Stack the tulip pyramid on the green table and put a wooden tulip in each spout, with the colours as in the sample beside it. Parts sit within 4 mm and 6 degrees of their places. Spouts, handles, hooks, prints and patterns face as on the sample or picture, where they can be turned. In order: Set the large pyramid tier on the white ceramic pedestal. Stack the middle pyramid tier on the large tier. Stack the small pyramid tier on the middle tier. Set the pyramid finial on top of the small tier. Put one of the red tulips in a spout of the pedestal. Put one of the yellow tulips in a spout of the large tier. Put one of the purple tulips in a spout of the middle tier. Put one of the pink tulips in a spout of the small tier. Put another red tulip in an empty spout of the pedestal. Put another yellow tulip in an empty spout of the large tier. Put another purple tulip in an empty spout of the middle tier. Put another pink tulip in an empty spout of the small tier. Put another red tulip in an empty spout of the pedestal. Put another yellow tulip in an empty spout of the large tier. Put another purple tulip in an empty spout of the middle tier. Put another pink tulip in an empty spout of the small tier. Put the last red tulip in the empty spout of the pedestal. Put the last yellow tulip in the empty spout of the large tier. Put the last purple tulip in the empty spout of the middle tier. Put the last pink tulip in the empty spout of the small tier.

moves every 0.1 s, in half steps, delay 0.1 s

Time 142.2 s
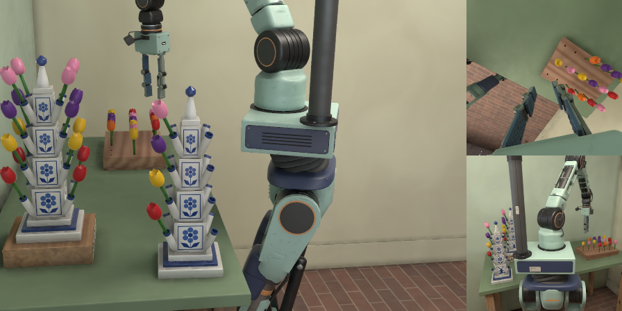C516 R442594739504600503419501559042e497477689

R493536599499498504500
R490542595498498503500
R492554582498500503500
R495560564
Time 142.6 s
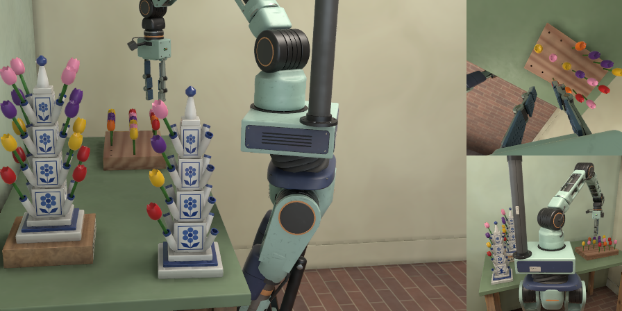C516 R440602761502600500419501558042e493492704

R496552538501500503500
R495538514
R498520503
hold
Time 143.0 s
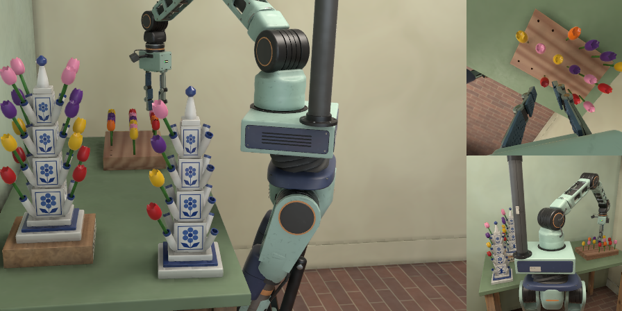C516 R440613771500600499419501558042e491503712

hold
R498516499
R498534499
R500550500
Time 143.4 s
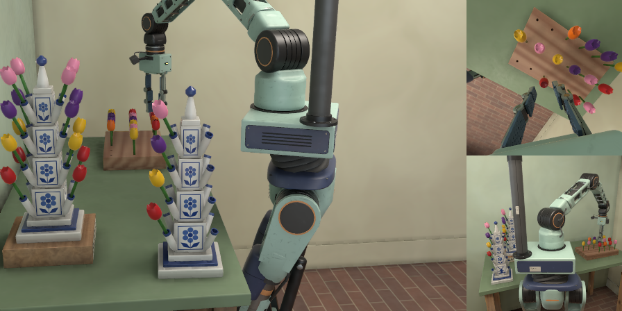C516 R440615771500600500419500558042e490504713

R500552500
R500546500
R500530500
R500516500
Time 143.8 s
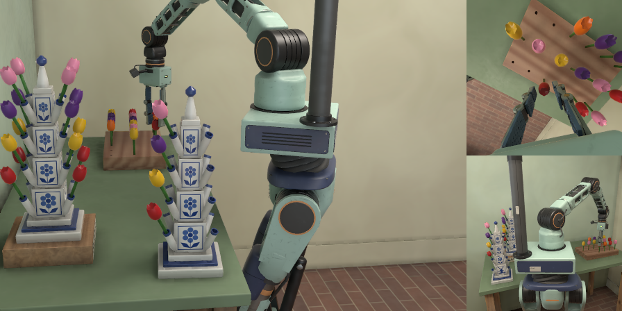C516 R439626771500600500419500558042e489509715

hold
hold
R500498500500500500460
R500500500500500500460
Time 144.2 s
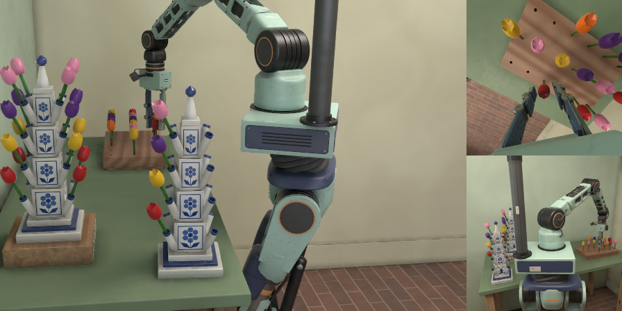C516 R439628771500600500419500558042e488511715

R500500500500500500460
hold
hold
hold
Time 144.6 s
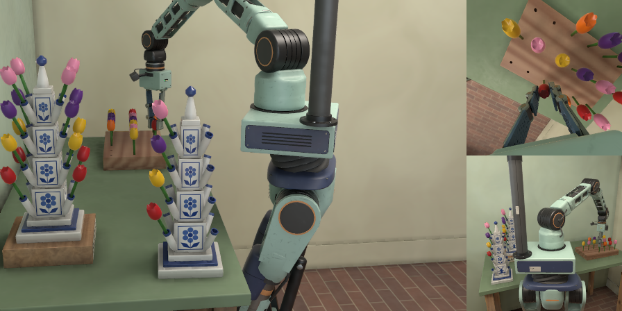C516 R439628771500600500419500558025e488510715

hold
hold
hold
Re514502507
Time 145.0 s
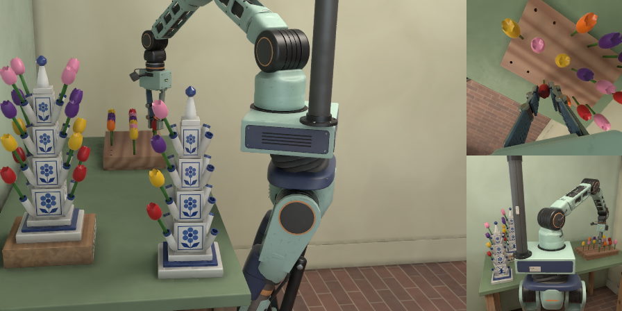C516 R439628771500600500419500558024e488510715

Re523504513
R502494501
R500478500
R500454500
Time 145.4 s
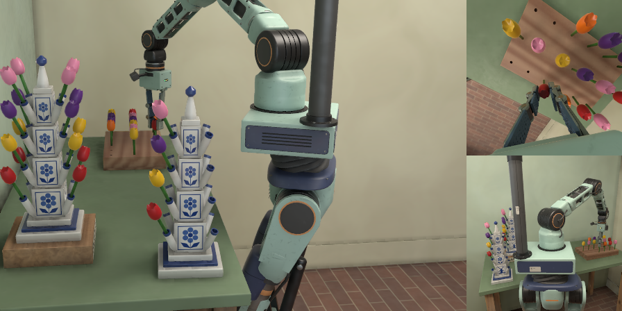C516 R439628771500600500419500558024e491511717

R499426497
R502412487500498500500
R503416463503496499500
R509434438503492499500
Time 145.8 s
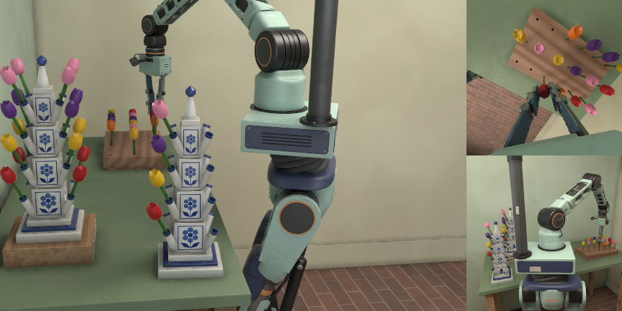C516 R439616770500600500419499558024e494502713

R511450413503490499500
R515466401504490498500
R515476396504488498500
R515482394506488499500
